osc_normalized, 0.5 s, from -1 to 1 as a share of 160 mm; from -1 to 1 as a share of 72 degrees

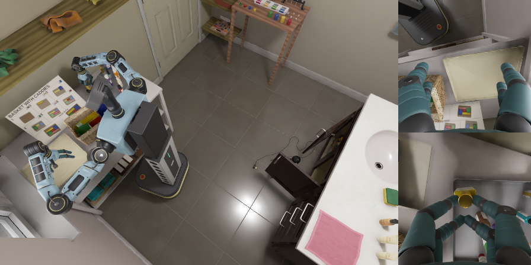R 635 -317 891, 18 0 -98, -2 -100 0, 16, tips 19 -15 131, 19 18 131, -19 6 127, -19 -6 127. L 346 314 1022, 4 -3 -100, 50 87 0, 112, tips 19 66 131, 19 -66 131, -19 -66 131, -19 66 131. Base. Camera -588 424 2210, 17 -41 -90, -94 -33 -3

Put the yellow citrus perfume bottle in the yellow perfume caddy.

[-0.124, 0.285, 0.629, 0.000, -0.002, -0.074, 0.97, 0.000, 0.000, 0.000, 0.000, 0.000, 0.000, 0.000, 0.000, 0.000, 0.000, 0.000, 0.000, 0.000, 0.000, 0.000, 0.000, 0.000, 0.000, -1.00, 0.000, 0.000, 0.000, 0.000, 0.000, 0.000, 0.000, 0.000, 0.000, 0.000, 0.000, 0.000, 0.000, 0.000, 0.000]
